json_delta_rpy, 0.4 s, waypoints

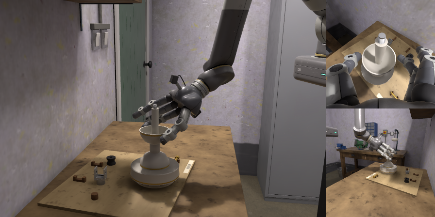R 656 -7 175, 78 18 -60, 26 -97 3, 103, tips 0 -67 177, 30 101 173, 0 59 178, -30 102 173. Camera 856 937 482, -22 -94 -24, -97 23 1

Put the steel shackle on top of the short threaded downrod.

{"arm": {"position": {"x": -4.1, "y": -1.0, "z": 8.6}, "rotation": {"roll": 0.1, "pitch": 0.0, "yaw": 0.0}, "grip": 0.74, "thumb": {"thumb_x": 0.0, "thumb_y": -4.8, "thumb_z": -0.6}, "index": {"index_x": 0.0, "index_y": 23.5, "index_z": -15.9}, "middle": {"middle_x": 0.0, "middle_y": 5.6, "middle_z": -0.1}, "ring": {"ring_x": 0.0, "ring_y": 22.7, "ring_z": -16.0}}}
